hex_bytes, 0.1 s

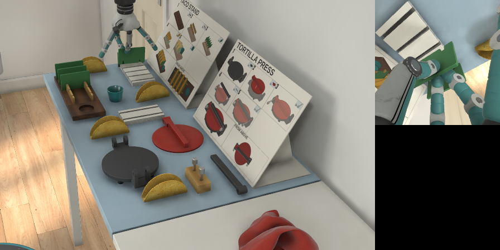R -209 808 1889, -1 100 4, -37 -4 93, 2, tips 0 -8 146, 103 -33 138, 6 7 146, -5 7 147, -103 -33 137. Base. Camera 921, 1 51 86, 100 -3 0

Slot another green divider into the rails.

8B46EC7D97F97F67E5F9C8008008008107FA7FA80080080080080080081F80A818800800800
